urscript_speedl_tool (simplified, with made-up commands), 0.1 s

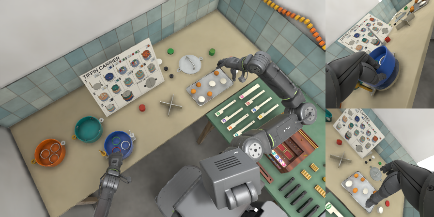R 302 911 548, 0 100 0, -71 0 70, 81, tips 13 -10 103, 18 89 104, 3 90 105, -11 90 102, -24 88 86. L -218 1163 190, 1 97 25, 1 25 -97, 0, tips 15 -31 104, 18 -42 105, 4 -41 103, -11 -40 103, -23 -47 92. Base. Camera 2026, 0 93 37, 100 0 0

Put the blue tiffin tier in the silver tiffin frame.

right: speedl(in_tool([0.000, 0.000, 0.000, 0.00, 0.00, 0.00]), a=5)
right: rq_move(0)
right: set_thumb([0.000, 0.000, 0.000])
right: set_index([0.000, 0.000, 0.000])
right: set_middle([0.000, 0.000, 0.000])
right: set_ring([0.000, 0.000, 0.000])
right: set_little([0.000, 0.000, 0.000])
left: speedl(in_tool([-0.001, 0.016, 0.049, 0.00, 0.00, 0.00]), a=5)
left: rq_move(255)
left: set_thumb([0.000, 0.000, 0.000])
left: set_index([0.000, 0.000, 0.000])
left: set_middle([0.000, 0.000, 0.000])
left: set_ring([0.000, 0.000, 0.000])
left: set_little([0.000, 0.000, 0.000])
set_base([0.000, 0.000, 0.00])
